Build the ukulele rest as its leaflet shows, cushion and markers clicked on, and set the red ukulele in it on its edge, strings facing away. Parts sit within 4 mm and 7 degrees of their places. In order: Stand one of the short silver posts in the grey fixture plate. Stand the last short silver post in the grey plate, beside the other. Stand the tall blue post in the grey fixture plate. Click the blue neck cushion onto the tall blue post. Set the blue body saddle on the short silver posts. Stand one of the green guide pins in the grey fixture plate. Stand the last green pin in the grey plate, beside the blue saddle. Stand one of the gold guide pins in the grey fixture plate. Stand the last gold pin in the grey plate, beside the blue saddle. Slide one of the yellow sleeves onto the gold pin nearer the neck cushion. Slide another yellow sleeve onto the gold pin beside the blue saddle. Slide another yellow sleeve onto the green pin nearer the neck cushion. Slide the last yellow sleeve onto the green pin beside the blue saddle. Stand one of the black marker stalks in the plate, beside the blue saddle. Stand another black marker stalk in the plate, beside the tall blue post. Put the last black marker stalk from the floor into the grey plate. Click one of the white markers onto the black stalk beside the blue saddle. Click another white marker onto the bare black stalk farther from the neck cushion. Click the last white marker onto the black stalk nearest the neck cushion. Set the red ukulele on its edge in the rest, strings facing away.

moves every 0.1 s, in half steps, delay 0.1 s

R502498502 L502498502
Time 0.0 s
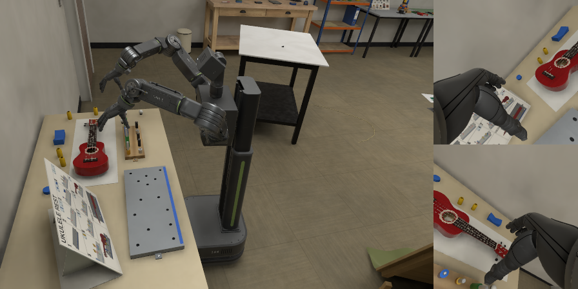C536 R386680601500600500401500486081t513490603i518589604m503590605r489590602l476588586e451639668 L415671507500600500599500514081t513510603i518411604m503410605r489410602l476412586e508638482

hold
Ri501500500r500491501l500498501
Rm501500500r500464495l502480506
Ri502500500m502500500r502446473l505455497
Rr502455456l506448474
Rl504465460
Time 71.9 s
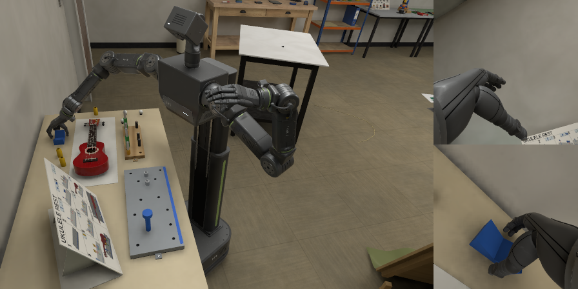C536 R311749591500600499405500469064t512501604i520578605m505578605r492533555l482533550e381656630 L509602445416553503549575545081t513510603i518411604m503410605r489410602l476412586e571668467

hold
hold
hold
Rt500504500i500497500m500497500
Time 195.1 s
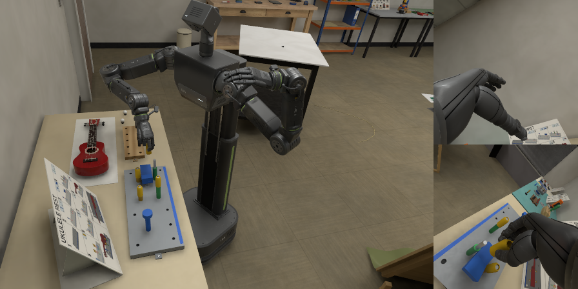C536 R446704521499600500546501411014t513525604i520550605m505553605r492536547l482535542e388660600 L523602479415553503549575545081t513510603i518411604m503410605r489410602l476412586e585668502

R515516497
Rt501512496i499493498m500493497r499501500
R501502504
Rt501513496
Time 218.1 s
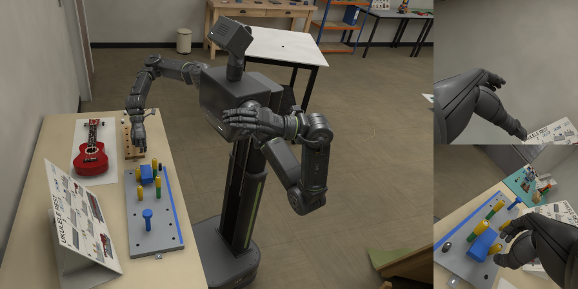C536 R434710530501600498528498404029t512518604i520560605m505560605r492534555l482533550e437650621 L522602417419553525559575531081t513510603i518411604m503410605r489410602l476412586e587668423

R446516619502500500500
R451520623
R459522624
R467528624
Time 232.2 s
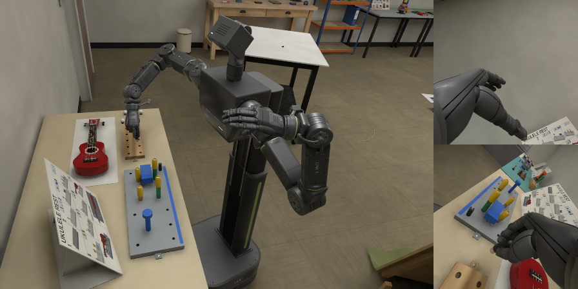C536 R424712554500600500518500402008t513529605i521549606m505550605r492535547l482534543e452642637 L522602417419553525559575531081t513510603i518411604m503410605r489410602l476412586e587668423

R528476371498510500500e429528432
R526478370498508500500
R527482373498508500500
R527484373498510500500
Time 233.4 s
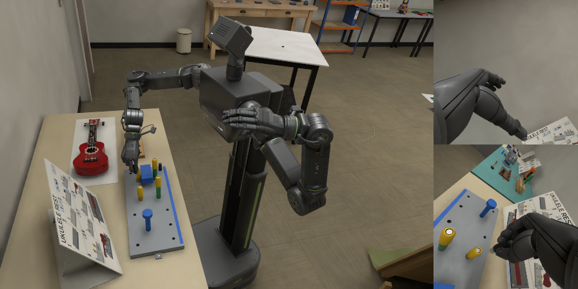C536 R437705484500600500501500400008t513529605i521549606m505550605r492535547l482535542e423657584 L522602417419553525559575531081t513510603i518411604m503410605r489410602l476412586e587668423

R525506372500510500500
R525508372500510500500
R527512373498510500500
R527516375498510502500e541506374
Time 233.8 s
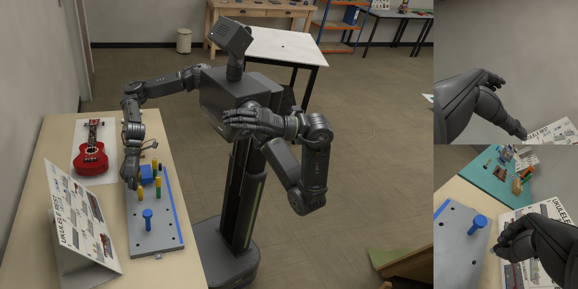C536 R442706461500600501496501400008t513529605i521549606m505550605r492535547l482535542e424660560 L522602417419553525559575531081t513510603i518411604m503410605r489410602l476412586e587668423

R524522376498508502500
R524528380498508502500
R521538392498508502500
R519550410498508502500
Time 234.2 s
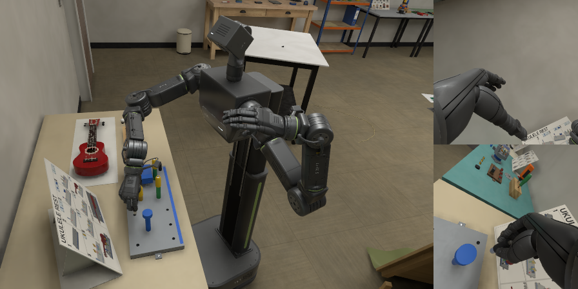C536 R446710438500600500491500400008t513529605i521549606m505550605r492535547l482535542e433661538 L522602417419553525559575531081t513510603i518411604m503410605r489410602l476412586e587668423

R511566441
R506580471
R500586492
R498584502
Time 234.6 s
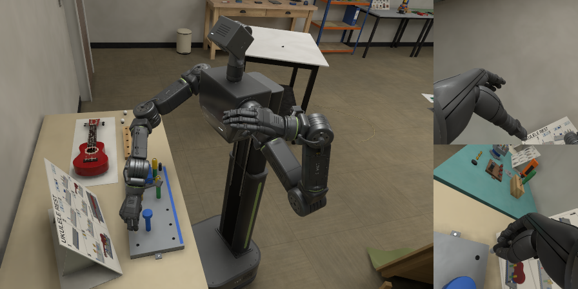C536 R449722428500600500488500401008t513529605i521549606m505550605r492535547l482535542e444665526 L522602417419553525559575531081t513510603i518411604m503410605r489410602l476412586e587668423

R499570506
R499552506
R499528504
hold
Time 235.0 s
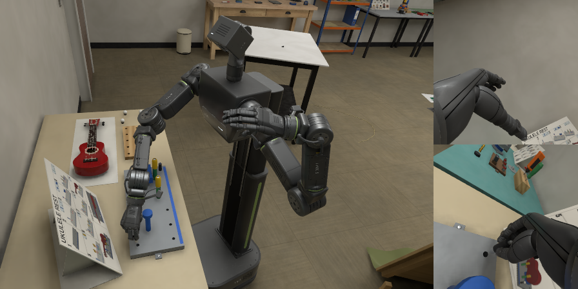C536 R448734428500600499488499401008t513529605i521549606m505550605r492535547l482535542e449672524 L522602417419553525559575531081t513510603i518411604m503410605r489410602l476412586e587668423

R501502504i497490496r499501500
hold
hold
hold
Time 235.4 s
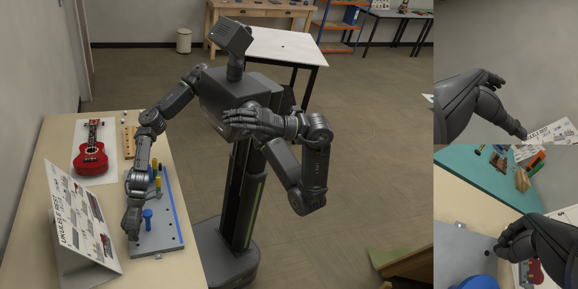C536 R448735428500600499488499401008t513529605i520549606m505550605r491536547l482535542e449672524 L522602417419553525559575531081t513510603i518411604m503410605r489410602l476412586e587668423

hold
R501498504
R501498506
hold
hold
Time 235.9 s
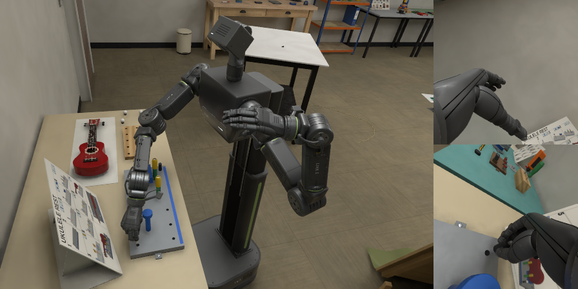C536 R448735428500600499488499401008t513529605i520549606m505550605r491536547l482535542e449673524 L522602417419553525559575531081t513510603i518411604m503410605r489410602l476412586e587668423

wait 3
R501502504
R503506505
R503508505502500498500
R505508503
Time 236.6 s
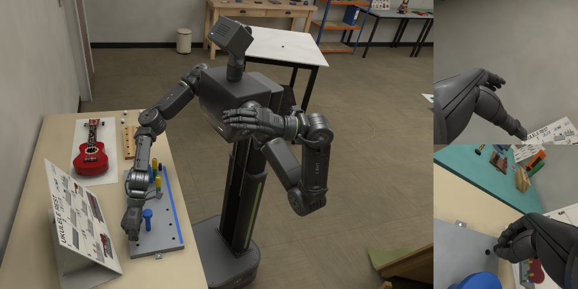C536 R448735428500600499488499401008t513529605i520549606m505550605r491536547l482535542e449673525 L522602417419553525559575531081t513510603i518411604m503410605r489410602l476412586e587668423

R505508503
R503508503
R501510504
R501510504
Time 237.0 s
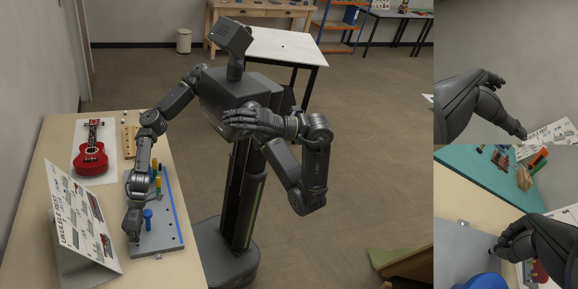C536 R449737428500600501488501401008t513529605i520549606m505550605r491536547l482535542e450674524 L522602417419553525559575531081t513510603i518411604m503410605r489410602l476412586e587668423

R501512504
R502512502
R502512502
R502512502
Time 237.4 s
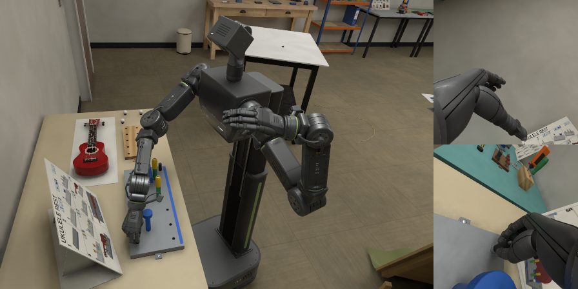C536 R449739428500600501488501401008t513529605i520549606m505550605r491536547l482535542e452675523 L522602417419553525559575531081t513510603i518411604m503410605r489410602l476412586e587668423

R501512504
R501512504
R501512504
R501508504t501516494
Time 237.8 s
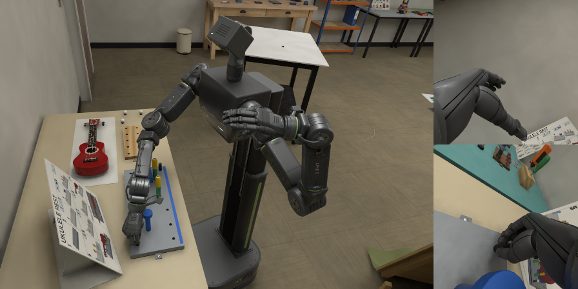C536 R449742428500600501488501401008t513529605i520549606m505550605r491536547l482535542e453676523 L522602417419553525559575531081t513510603i518411604m503410605r489410602l476412586e587668423

R501504504
hold
hold
R501498504t501508498i499495499m500497499
Rt500499500i500499500m500499500
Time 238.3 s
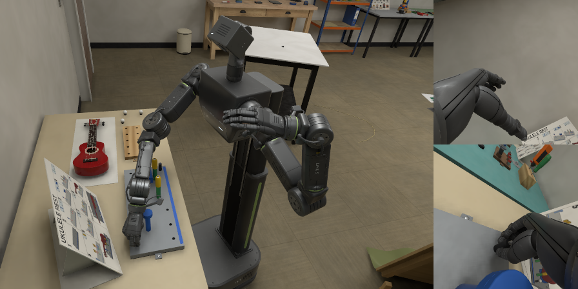C536 R449743428500600500488500401008t512529605i520549606m505550605r491536547l482535542e454676523 L522602417419553525559575531081t513510603i518411604m503410605r489410602l476412586e587668423

R501496504i500501500m500501500
R502494502t500498500i500501500m500501500e499492494
Rt500498500i500502500m500502500
R502490502t500498500i500503500m500503500
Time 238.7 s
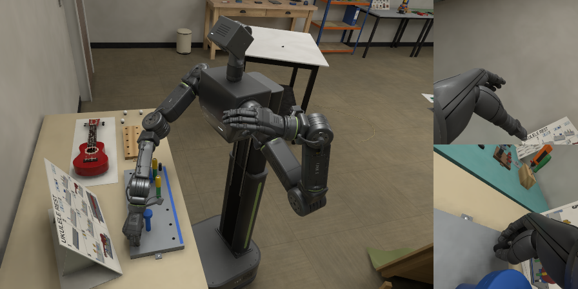C536 R449743428500600501488501401012t512526605i520551606m505552605r491536547l482535542e453676523 L522602417419553525559575531081t513510603i518411604m503410605r489410602l476412586e587668423

R501476504t500493499i500509499m500508499r500498502l500499502
R501460504m500507500r500499503l500498504
R501448504r500498506l500499503
R499444504t501497500r500500504l501499505
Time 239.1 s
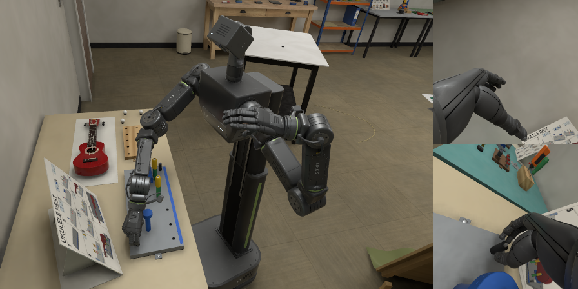C536 R449738428500600500488500401025t512521604i520558605m505559605r491535549l481533545e451674523 L522602417419553525559575531081t513510603i518411604m503410605r489410602l476412586e587668423

R494442509r500500502
R484442517m501500500r500500502
R463444541505500497500
R441448565509500496500l500500501e442468551
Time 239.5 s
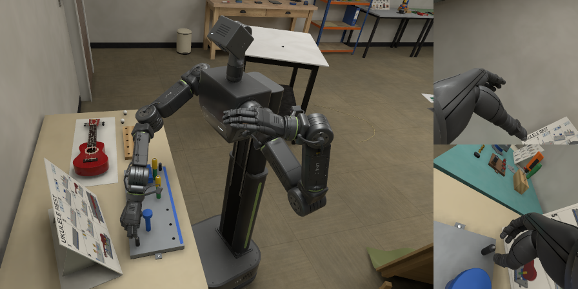C536 R447729430500600501488501401029t513518604i520560605m505559605r491534553l482533549e446670526 L522602417419553525559575531081t513510603i518411604m503410605r489410602l476412586e587668423

R424460588511500494500r500500502l500500501e436472568
R419474601511500494500e438478579
R421488612514502493500t500501500e447488587
R428498618514502491500e454492590
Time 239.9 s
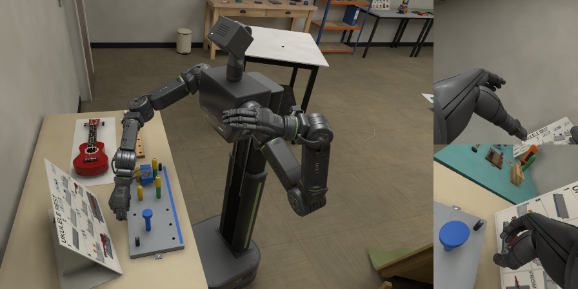C536 R434722445503600506488507401029t513518604i520560605m506559605r491534555l482533550e435666537 L522602417419553525559575531081t513510603i518411604m503410605r489410602l476412586e587668423

R435504621514504491500e460492590
R441510624517506489500
R448514628517506489500
R456516632517506489500
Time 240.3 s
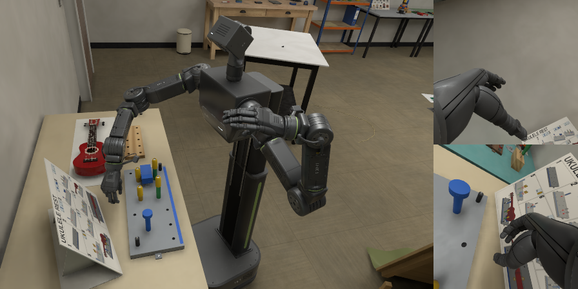C536 R423723466508599515485516402028t513519604i520560605m506559605r491534555l482533550e427664554 L522602417419553525559575531081t513510603i518411604m503410605r489410602l476412586e587668423

R465518634517508489500
R473520635517508489500
R481520637517510489500e496492597
R489520637517510487500e500488596
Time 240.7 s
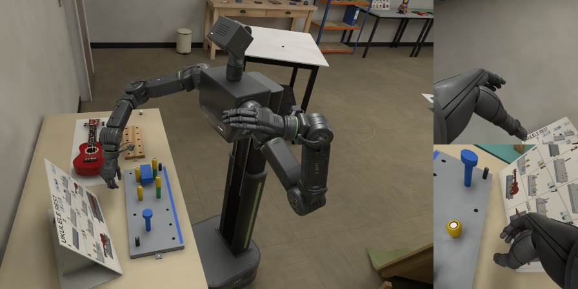C536 R417726489515596523482526405028t513519604i520560605m506559605r491534555l482533550e424664571 L522602417419553525559575531081t513510603i518411604m503410605r489410602l476412586e587668423

R497520638517510487500e505486593
R503520638517510487500
R512520637517510487500
R518518637517512487500
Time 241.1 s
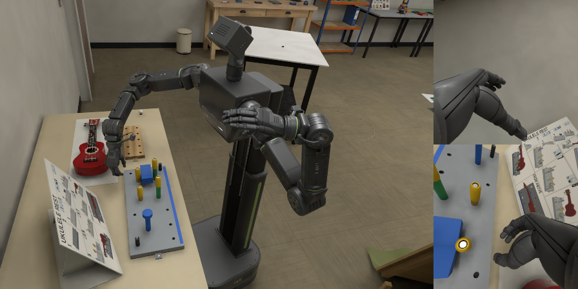C536 R416729513523592531478536409028t513519604i520560605m506559605r491534555l482533550e425662589 L522602417419553525559575531081t513510603i518411604m503410605r489410602l476412586e587668423

R526518636517512487500
R533516634517512487500
R539516633517512489500
R543514632517512489500
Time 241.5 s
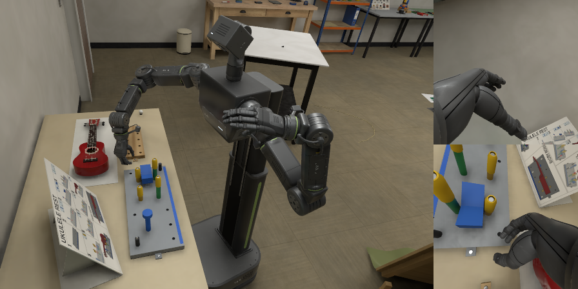C536 R421732536532587538475546415028t513519604i520560605m506559605r491534556l482533550e430659606 L522602417419553525559575531081t513510603i518411604m503410605r489410602l476412586e587668423

R548512631517510489500
R552510628517510487500
R557508627515510489500
R559506625515512489500
